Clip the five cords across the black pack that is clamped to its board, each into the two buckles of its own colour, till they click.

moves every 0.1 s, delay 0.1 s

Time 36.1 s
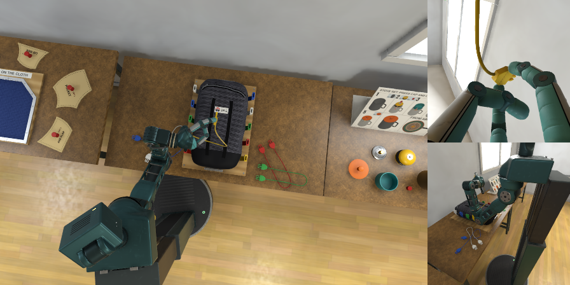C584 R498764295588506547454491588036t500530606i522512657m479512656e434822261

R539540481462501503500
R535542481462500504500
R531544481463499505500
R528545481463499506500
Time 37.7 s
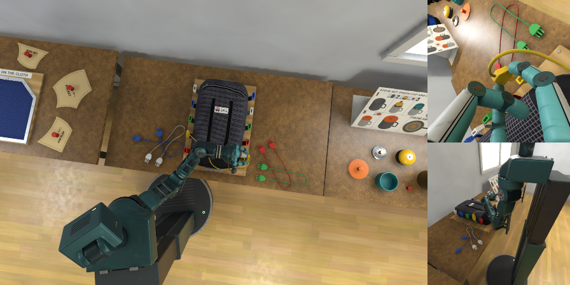C584 R533829269576564490436577508036t500530606i522512657m479512656e438834233

hold
hold
hold
hold
hold
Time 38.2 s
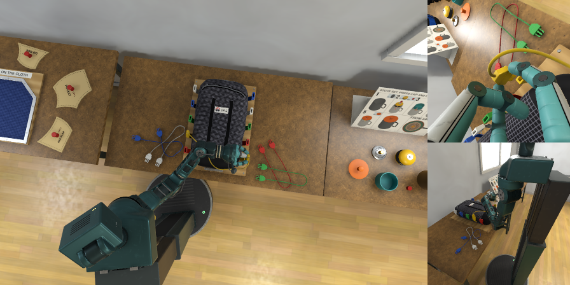C584 R533829269576564490436576508036t500530606i522512657m479512656e438834233

hold
R498505500499498500500
R496511501498496501500
R497512501
R499511500
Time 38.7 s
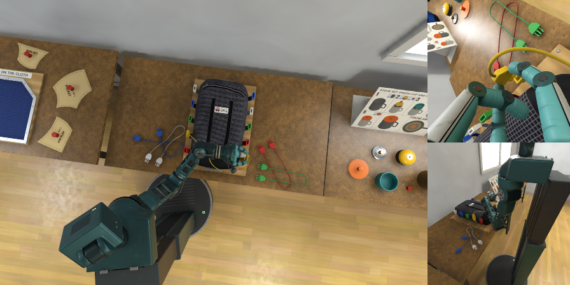C584 R532832270576565491435576505036t500529606i522512657m479512656e436835231

R500510500
R500508500
R500508500
R500508500
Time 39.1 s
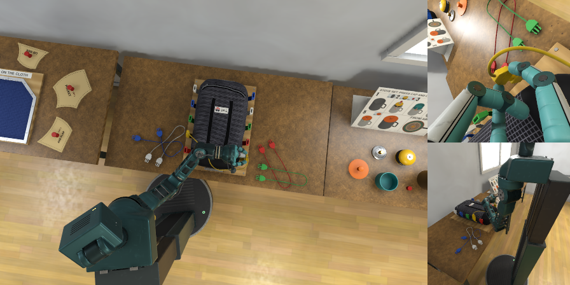C584 R532836270576565491435576505036t500530606i522512657m479512656e435835230

R500509500
R501512500
R502513500
R502513500
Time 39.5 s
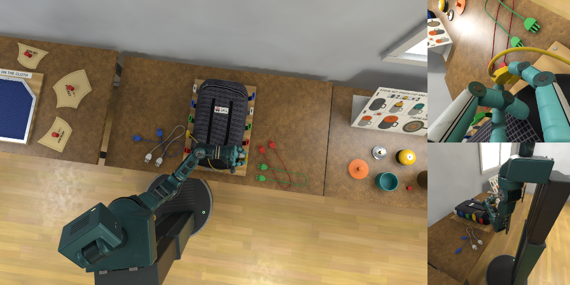C584 R532838270576564492436577505036t500530606i522512657m479512656e435836229

R502514500
R503514500
hold
hold
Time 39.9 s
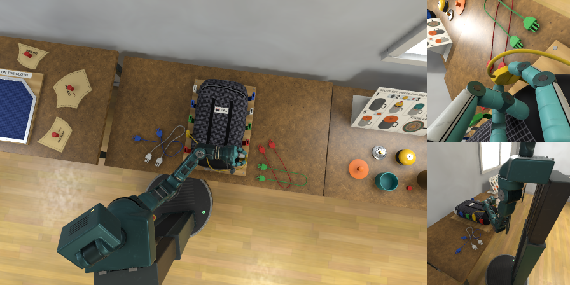C584 R532840270576564492436577505035t500529606i521512657m479512656e434836229

R502506499
R501502500
R501500500
R501498500
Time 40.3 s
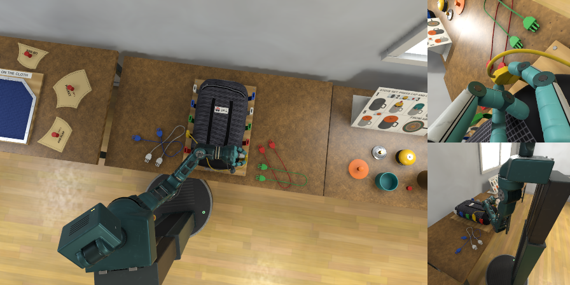C584 R532840270576565491436576505036t500530606i522512657m479512656e434836229

hold
R501498500
hold
hold
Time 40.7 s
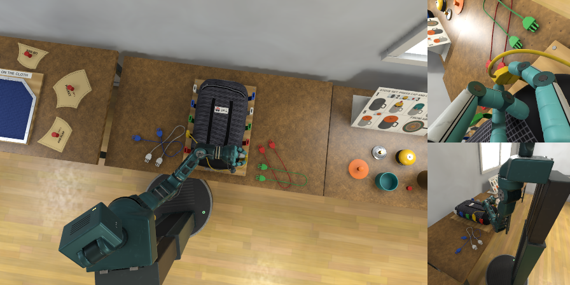C584 R532840270575565491435576505036t500530606i522513657m479512656e435836229

hold
Ri501501499m499501499
Ri514508500m482510500
Ri518510499m483510499
Ri518511499m482510499
Ri504502498m497502498
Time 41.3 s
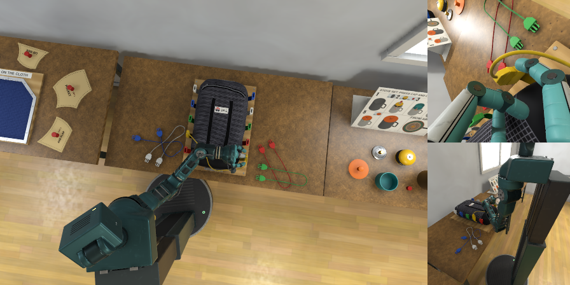C584 R532839270576565491435576505059t500529607i537521657m463521656e435836229

Ri496498497m504498498
Ri493496497m507496498
Rm505497498
hold
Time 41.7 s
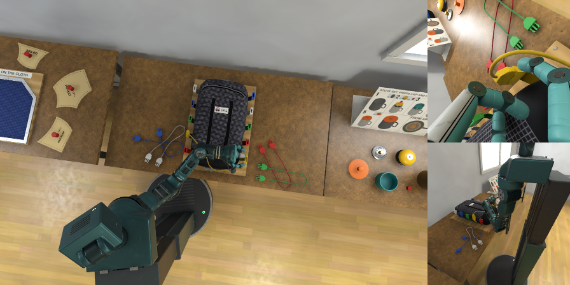C584 R532839270576565491435576505053t500530606i533519653m468519653e435836229

Ri499499499
hold
hold
R490495505500499500500
R480490511
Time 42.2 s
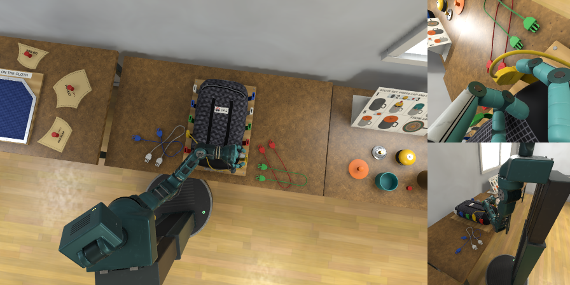C584 R531838270576565492435576505051t500529606i532518653m469518653e434836229

R471484516500498500500
R468478518
R474471514500498500500
R484466509
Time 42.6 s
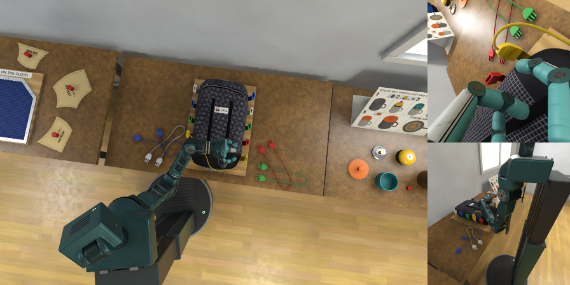C584 R518829277576565494435576503052t500530606i532518653m469518653e432836232

R492469506
R496476504
R498486502
hold
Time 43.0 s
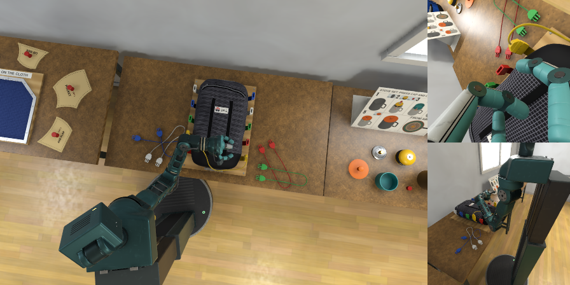C584 R516818279576565494435576502052t500530606i532518653m469518653e434834237

hold
R500500499
hold
B497500494
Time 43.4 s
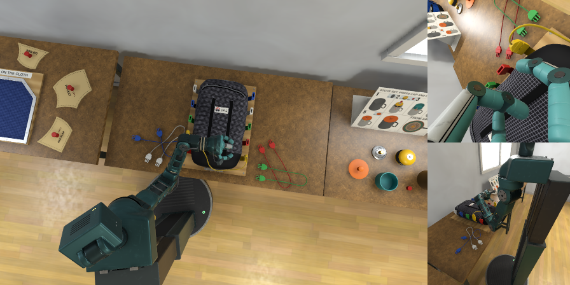C584 R516818279576565494435576503051t500529607i532518653m469518653e434834237

B491500483
B485500469
B480501457
R501499497 B474501447
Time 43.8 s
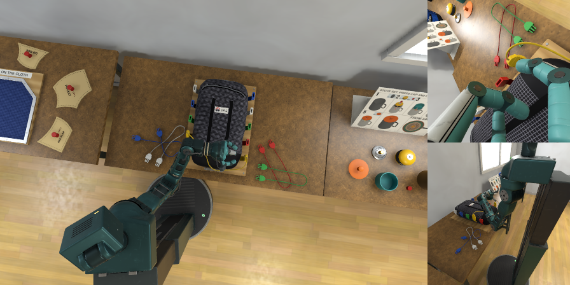C584 R523818265575565488436576508052t500530606i532518653m469518653e438834230

R501500498 B470502440
B466502433
B464502428
B463503425
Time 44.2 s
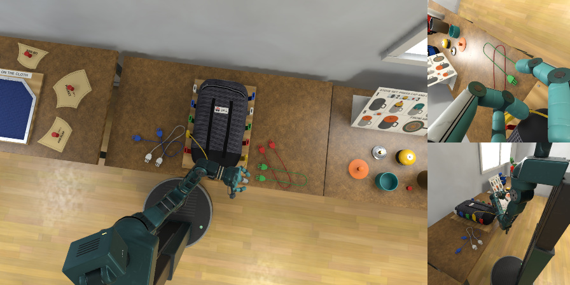C584 R536818229571565473438576521051t500529607i532518653m469518653e445834212

B463503423
B463503426
R499499500 B464502431
R499499500 B467502435
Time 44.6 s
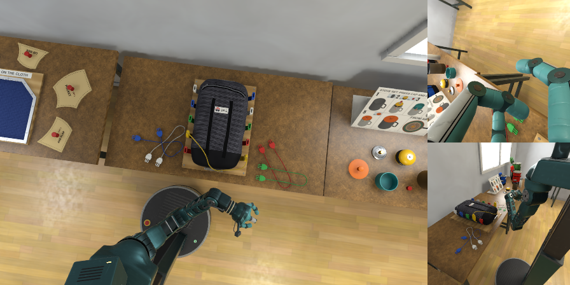C584 R541818185563565458445576534052t500530606i532518653m469518653e449834190

B471502440
B475502450
B480501462
R500500502 B486501474
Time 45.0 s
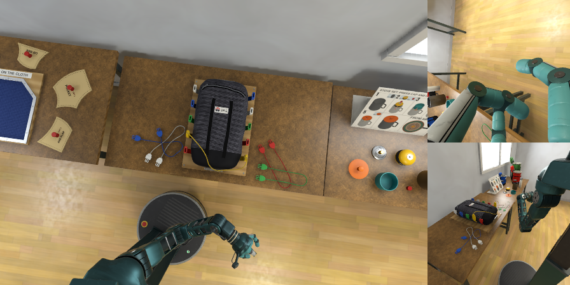C584 R538818155556565448451576542051t500529606i532518653m469518653e448834174

R500500503 B492501484
B499501492
B506500490
B514500479
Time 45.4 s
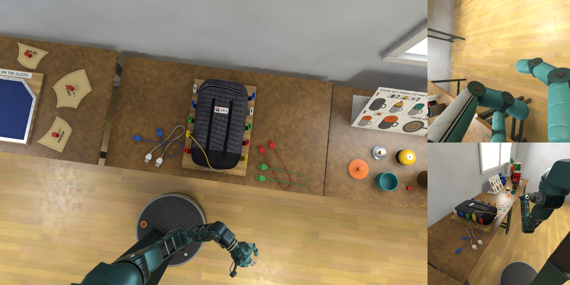C584 R538818150554565446452576544052t500530606i532518653m469518653e448834172

B522500464
B529499452
B535498441
R501501500 B541498434
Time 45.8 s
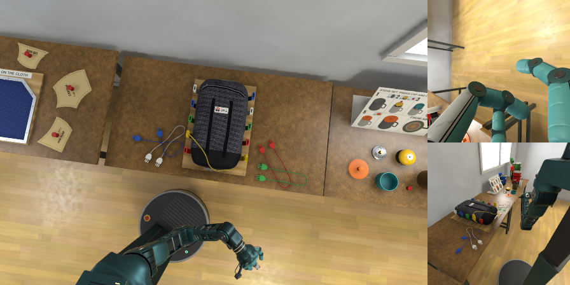C584 R545818143547565440459576550052t500530606i532518653m469518653e459834176

B545497429
B548497424
R501500499 B549496422
B550496422
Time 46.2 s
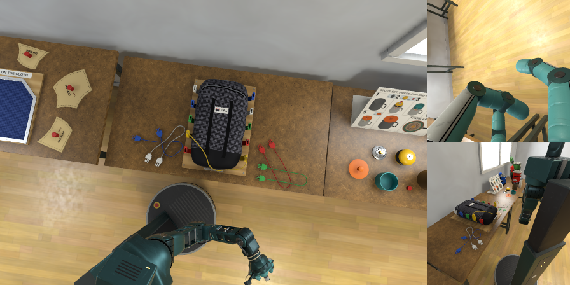C584 R554818129532565431470576558051t500529606i532518653m469518653e477834180

B549496424
B546497429
B541497435
B537497443
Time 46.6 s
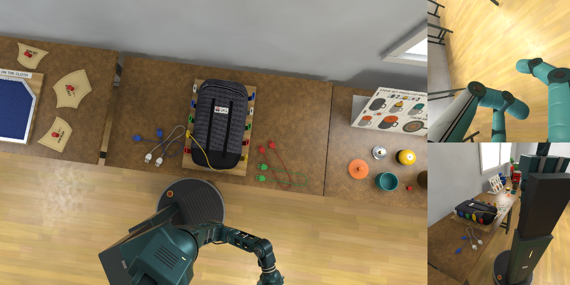C584 R560818114516565426484576563052t500530606i532518653m469518653e496834180

B531498453
R499500500 B524498466
B516499477
R499499501 B508499489
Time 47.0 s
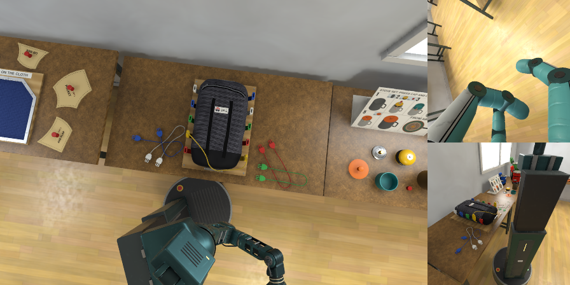C584 R563818105507565424491576564051t500529607i532518653m469518653e507834179

R499499501500499500500
hold
hold
hold
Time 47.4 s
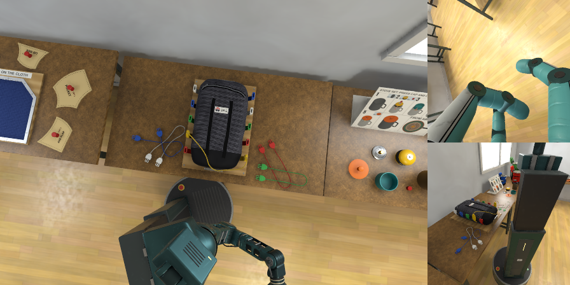C584 R562818105508565424491576564052t500530606i532518653m469518653e507834179

hold
R503505510503498502500 B500500500
R505510521506496505500
R507516533509494507500
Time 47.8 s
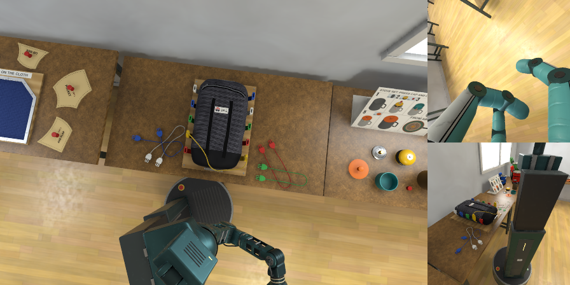C584 R564820110508568427486573567051t500529606i532518653m469518653e507834180

R509520542512493509500
R510523548514491511500
R510525551515489512500
R509525553516488513500
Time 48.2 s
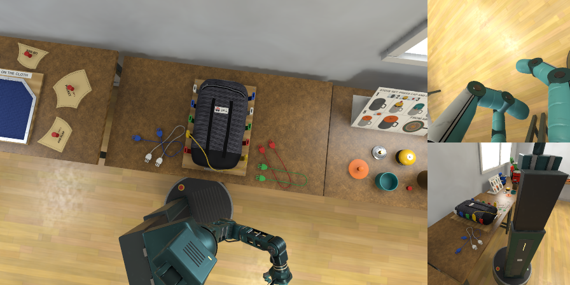C584 R567831130505582443466555576052t500530606i532518653m469518653e508834185

R509524554516487513500
R509523554516487513500
R508522554516487513500
R507522555516487513500
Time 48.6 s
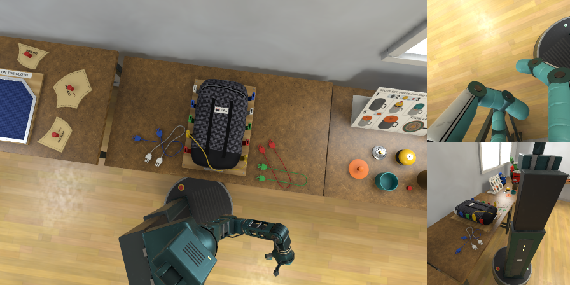C584 R571841155496593463443528577052t500530606i532518653m469518653e511833189

R506521556516486513500
R504520556515486513500
R503519556515486513500
R502518557515486512500
